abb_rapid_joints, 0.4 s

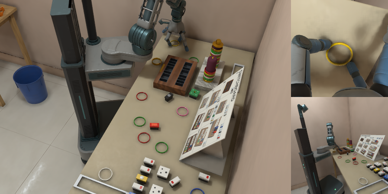R joints 20 -67 23 119 0 38 18, 449 186 17, 0 0 -100, 88 47 0, 56, tips 0 -38 157, 118 0 143, 0 37 157, -118 0 143. Torso joints 522. Base. Camera 83 -1279 1134, 8 67 -74, 99 -12 0
MoveAbsJ [20.5,-66.7,22.5,119.5,0.0,37.9,18.1], vmax, fine, tool0;
g_MoveTo 56.0;
Set_thumb [0.0,-37.7,156.7];
Set_index [118.0,0.0,143.0];
Set_middle [0.0,37.3,156.9];
Set_ring [-117.8,0.0,143.2];
Set_torso [521.6];
Set_base [0.0,0.0,0.0];

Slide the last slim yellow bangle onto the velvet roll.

MoveAbsJ [20.5,-66.8,21.4,119.7,0.1,38.8,18.2], vmax, fine, tool0;
g_MoveTo 40.4;
Set_thumb [0.0,-35.0,156.5];
Set_index [113.5,0.0,146.1];
Set_middle [0.0,34.3,156.5];
Set_ring [-114.1,0.0,146.0];
